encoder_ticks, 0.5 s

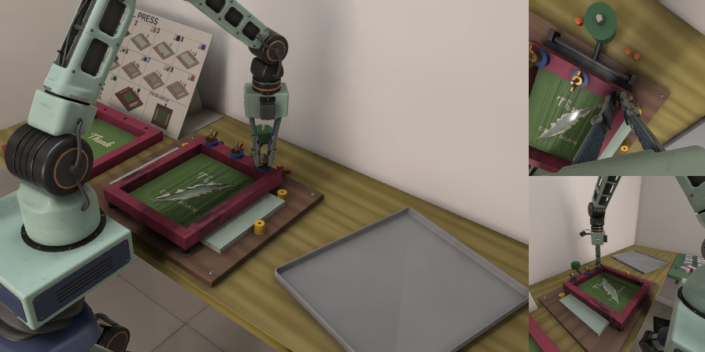R joints -6 32 -20 101 14 49 -64, 522 -82 901, 0 0 -100, 69 -72 0, 17. Torso joints 323. Base. Camera -386 -770 1621, 66 50 -56, 62 -79 3
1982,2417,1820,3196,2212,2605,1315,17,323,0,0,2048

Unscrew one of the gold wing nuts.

2078,2404,1949,3196,2116,2596,876,31,323,0,0,2048
